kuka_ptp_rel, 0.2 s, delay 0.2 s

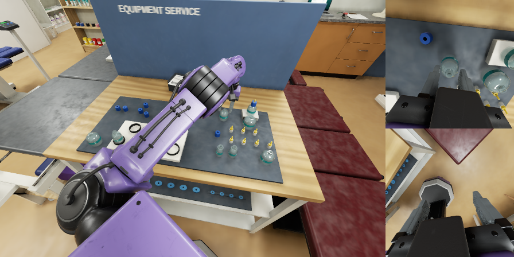R joints 137 73 66 120 -23 -127 96, 401 -301 212, 0 0 -100, -8 -100 0, 94. L joints 115 -8 -30 52 56 -84 32, 654 311 76, 0 0 -100, 44 -90 0, 40. Torso joints 696. Base. Head 41 48. Camera 110 52 571, 51 44 -74, 65 -76 0

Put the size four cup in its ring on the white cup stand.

L: PTP_REL {A1 0.03, A2 -0.01, A3 0.01, A4 -0.03, A5 0.00, A6 -0.06, A7 0.05}
L: GRIP(10.0)
